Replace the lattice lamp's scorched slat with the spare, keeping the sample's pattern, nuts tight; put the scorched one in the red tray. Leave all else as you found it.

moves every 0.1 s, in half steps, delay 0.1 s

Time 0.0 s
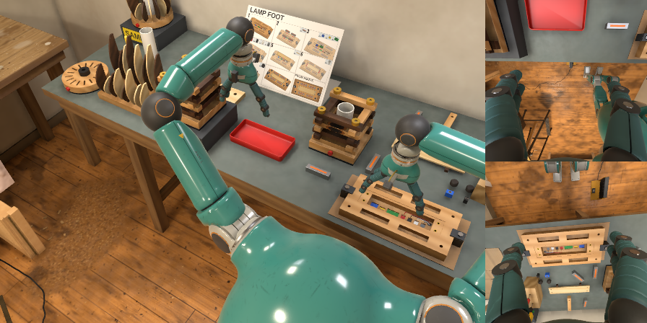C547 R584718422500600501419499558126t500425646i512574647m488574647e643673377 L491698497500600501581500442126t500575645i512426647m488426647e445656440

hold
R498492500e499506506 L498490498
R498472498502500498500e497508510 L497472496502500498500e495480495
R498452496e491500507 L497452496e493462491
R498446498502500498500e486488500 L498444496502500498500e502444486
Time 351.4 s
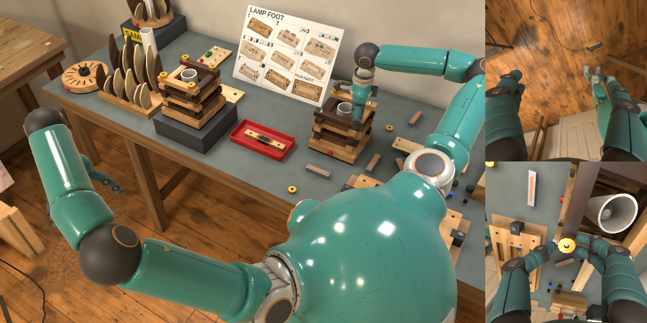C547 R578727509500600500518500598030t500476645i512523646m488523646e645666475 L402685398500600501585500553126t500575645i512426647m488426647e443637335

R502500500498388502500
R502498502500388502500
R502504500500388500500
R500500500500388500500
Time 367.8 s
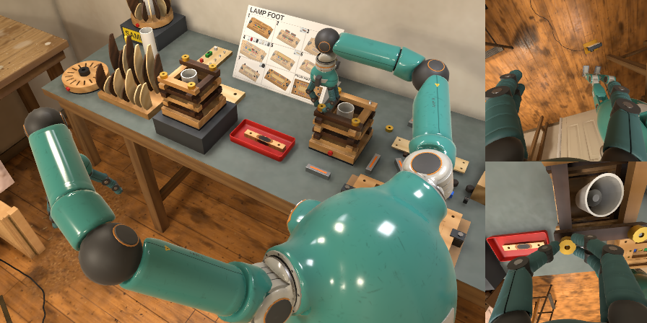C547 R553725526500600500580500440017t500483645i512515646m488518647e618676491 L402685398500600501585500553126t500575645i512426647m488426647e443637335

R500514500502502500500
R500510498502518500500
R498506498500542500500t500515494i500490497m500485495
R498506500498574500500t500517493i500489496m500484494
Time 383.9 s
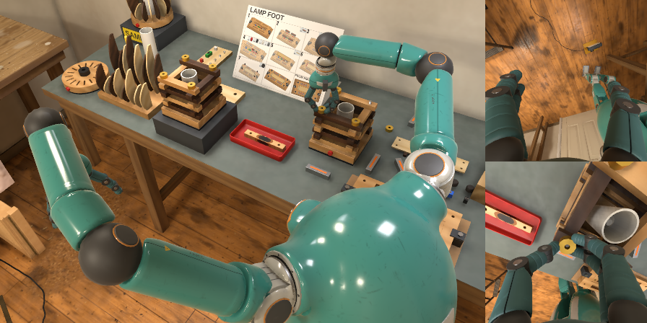C547 R553727525500600500599500488016t500483645i512516646m488516646e619670489 L402685398500600501585500553126t500575645i512426647m488426647e443637335

Rt500498500i500502500m500502500
Rt500497500i500503500m500503500
Rt500497500i500503500
hold
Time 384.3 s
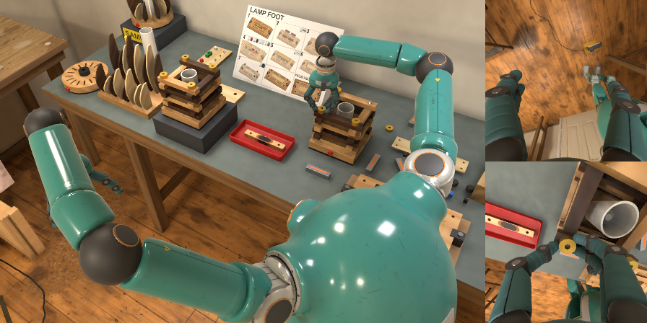C547 R553727526500600500598500482023t500479645i512519646m488520646e618670489 L402685398500600501585500553126t500575645i512426647m488426647e443637336

Rm500501500
R500500498500496500500
R500498498500482500500
R500498500500446500500i500501500m500501500
R500498500500410500500t500499500i500502500m500502500e500500500
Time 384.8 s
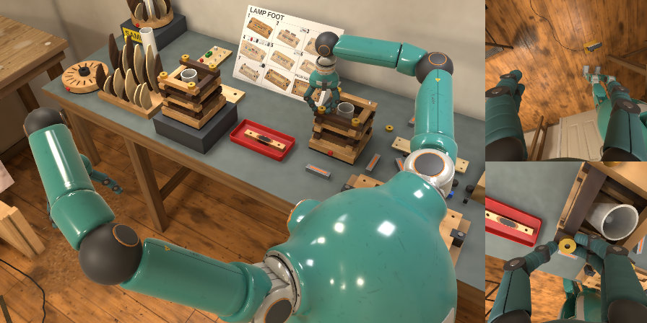C547 R553727525500600500600500493025t500478645i512520646m488520646e619670489 L402685398500600501585500553126t500575645i512426647m488426647e443637336

R500498498498392500500t500498500
R500498498498388500500
R502500498500386500500m500501500
R502498500500388500500e502502500
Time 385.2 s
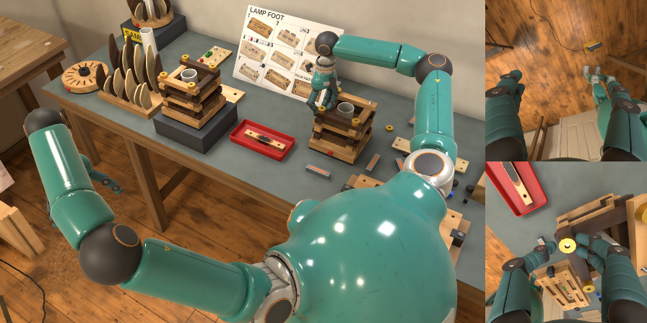C547 R553726525500600500575500567029t500477645i512522646m488522646e618671490 L402685398500600501585500553126t500575645i512426647m488426647e443637336

R502500500500388500500
R500500500500388500500
R502500498498388500500
R500500498498388500500e502502500
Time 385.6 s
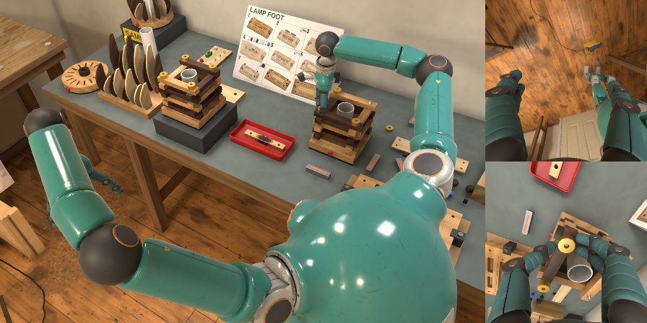C547 R554726525500600501501499600029t500476645i512522646m488523646e619672490 L402685398500600501585500553126t500575645i512426647m488426647e443637336

R500500500498388502500i500501500
R502498502500388502500
R502498502500388500500
R502500500500388500500e500502500
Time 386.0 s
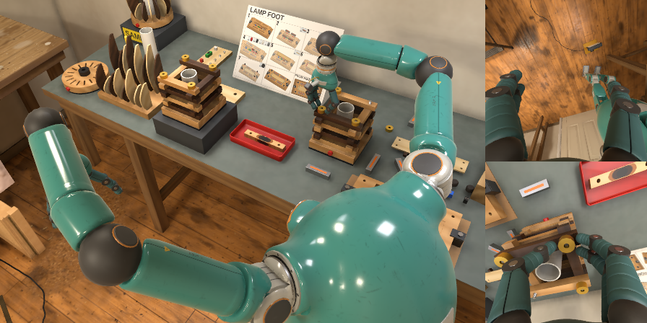C547 R554726525500600500426499568030t500476645i512523646m488523646e620673490 L402685398500600501585500553126t500575645i512426647m488426647e443638335

R500500500498388500500
R500498502500388500500
R500502502500386500500
R500500502498388500500e498502500
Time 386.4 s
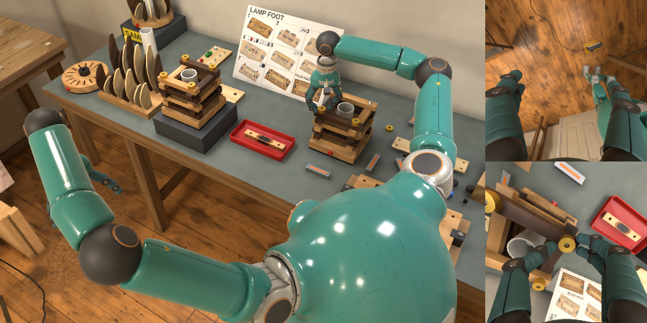C547 R554726525500600500400500490030t500476645i512523646m488523646e619675490 L402685398500600501585500553126t500575645i512426647m488426647e443637335

R500500502498388500500
R498498502500388500500
R498502500500388500500
R498500500500388500500e500500500
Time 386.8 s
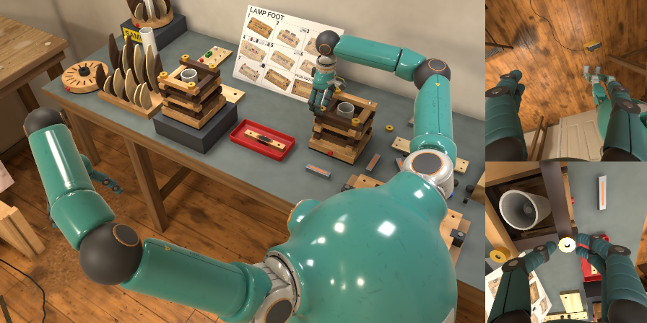C547 R554726526500600500441500419030t500476645i512523646m488523646e619676490 L402685398500600501585500553126t500575645i512426647m488426647e443637336

R498500500500388500500
R498500500498388500500
R498504500498388500500
R500504500500394502500t500503500i500497500m500496500e502502500
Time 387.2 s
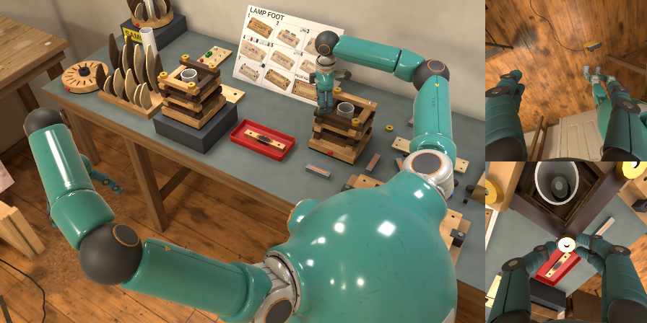C547 R553726526500600500520500402030t500476645i512523646m488523646e618677491 L402685398500600501585500553126t500575645i512426647m488426647e443637336

R500502500500428502500t500511500i500489500m500488500
R500498500500466500500
R500500500500492500500t500501500i500499500m500499500
R500502500500510500500t500504497i500498498m500497497
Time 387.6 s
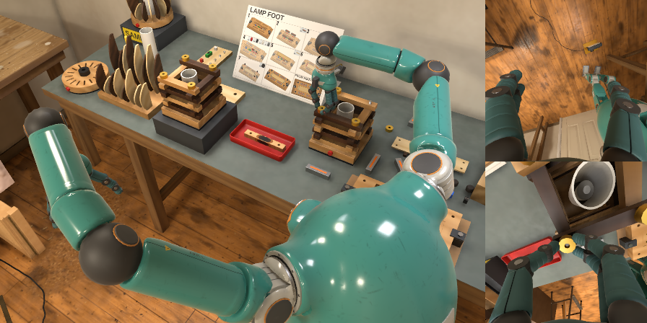C547 R553726526500600500560500420018t500482646i512517647m488517648e619677491 L402685398500600501585500553126t500575645i512426647m488426647e443637336

R500502500500550500500t500511494i500493496m500492495
R500500500500590500500t500515493i500490496m500488495
R502498500500610500500
R502498500500612500500t500515494i500489496m500489496e502490498
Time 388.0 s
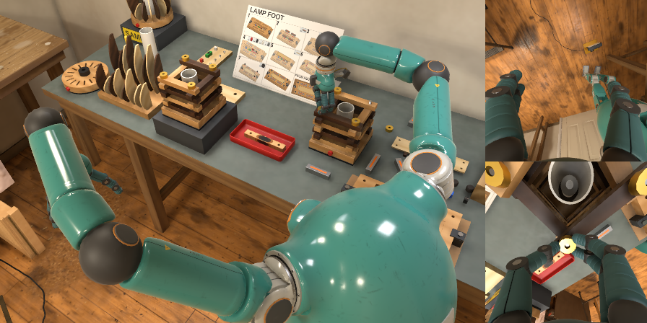C547 R553727526500600500519500402016t500483644i512517645m488516645e619677491 L402685398500600501585500553126t500575645i512426647m488426647e443637336

R502498500500612498500
R500498498502614498500
R500498498502614500500
R500498498500614500500e502492498
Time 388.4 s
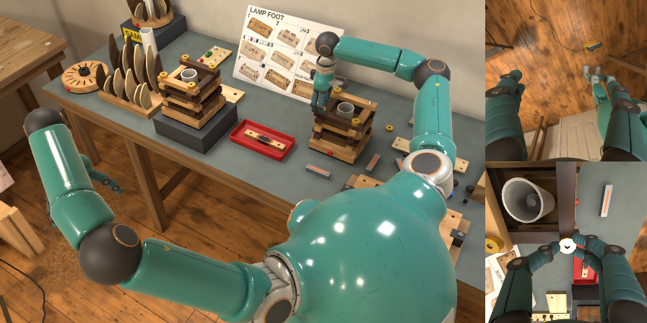C547 R554727526500600501439501421016t500483644i512516645m488516645e619676491 L402685398500600501585500553126t500575645i512426647m488426647e443637335

R500498498500614500500
R500498498500614500500
R500498498502614500500
R498498498502614500500e498490498
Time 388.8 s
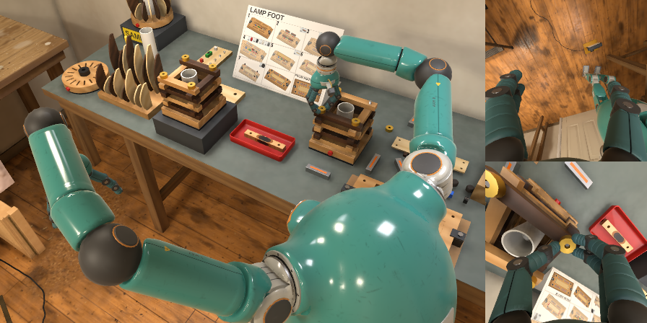C547 R554727526500600500400500494016t500483644i512516645m488516645e620675490 L402685398500600501585500553126t500575645i512426647m488426647e443638335

R498498498500612500500
R498500500500612500500
R498500500500614500500
R498498500500614498500t500517493i500489496m500488496e496490500
